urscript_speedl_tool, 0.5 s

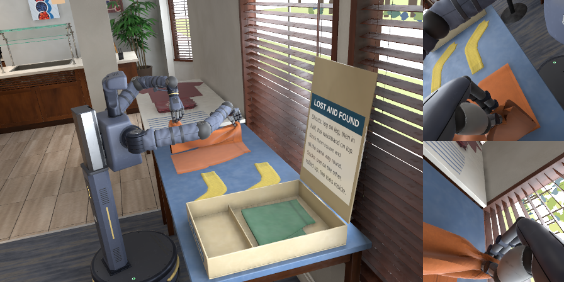R 80 788 2205, 29 92 28, 3 -30 96, 1, tips 18 31 124, 21 48 125, 4 45 124, -12 47 122, -28 49 109. L -284 694 2079, -15 97 18, -34 -22 91, 0, tips 15 -43 125, 21 -57 127, 4 -57 125, -13 -49 122, -28 -50 109. Base. Camera 938, -3 38 93, 100 9 0

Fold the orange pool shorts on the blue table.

speedl(in_tool([-0.014, -0.094, 0.011, -0.06, 0.02, -0.16]), a=5) # right
rq_move(255) # right
set_thumb([0.000, 0.000, 0.000]) # right
set_index([0.000, 0.000, 0.000]) # right
set_middle([0.000, 0.000, 0.000]) # right
set_ring([0.000, 0.000, 0.000]) # right
set_little([0.000, 0.000, 0.000]) # right
speedl(in_tool([0.006, -0.163, 0.031, -0.07, 0.01, 0.21]), a=5) # left
rq_move(255) # left
set_thumb([0.000, 0.000, 0.000]) # left
set_index([0.000, 0.000, 0.000]) # left
set_middle([0.000, 0.000, 0.000]) # left
set_ring([0.000, 0.000, 0.000]) # left
set_little([0.000, 0.000, 0.000]) # left
set_base([0.000, 0.000, 0.000])
